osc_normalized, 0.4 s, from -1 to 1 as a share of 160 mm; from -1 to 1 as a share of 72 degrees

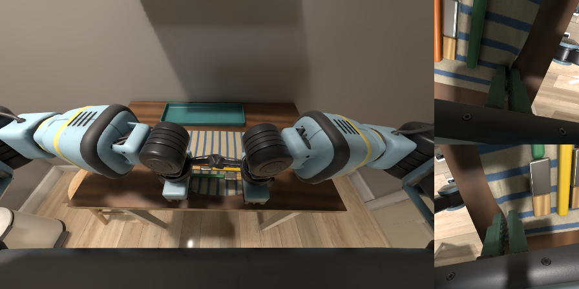R 362 -84 13, 1 0 -100, 100 -2 1, 7. L 369 87 13, 2 -1 -100, -100 1 -2, 6. Base. Head 0 53. Camera 216 0 427, 61 0 -80, 0 -100 0

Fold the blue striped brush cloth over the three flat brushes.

[0.000, -0.003, 0.000, 0.000, 0.000, 0.000, 0.96, -0.001, 0.001, 0.000, 0.004, 0.004, 0.001, 0.98, 0.000, 0.000, 0.000, 0.000, 0.000]
